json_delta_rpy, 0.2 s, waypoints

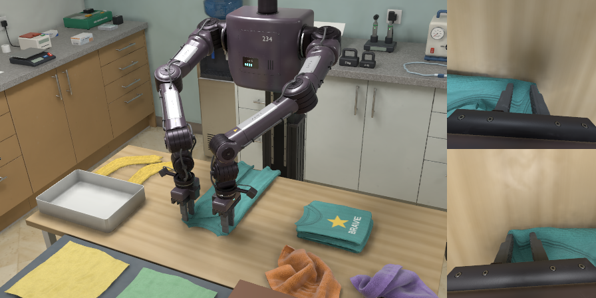R 572 -82 16, 0 0 -100, -100 0 0, 29. L 578 73 20, 0 0 -100, 100 0 0, 30. Base. Camera 1690 683 985, -77 -42 -47, -46 89 -5

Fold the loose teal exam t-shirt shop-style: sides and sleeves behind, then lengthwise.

{"right": {"position": {"x": -0.1, "y": -0.3, "z": -2.7}, "rotation": {"roll": -0.4, "pitch": 0.1, "yaw": 0.3}}, "left": {"position": {"x": 0.4, "y": 0.1, "z": -3.2}, "rotation": {"roll": 0.0, "pitch": -0.1, "yaw": -0.7}}, "base": {"forward": -0.4, "left": -0.5, "turn_left": 0.0}}
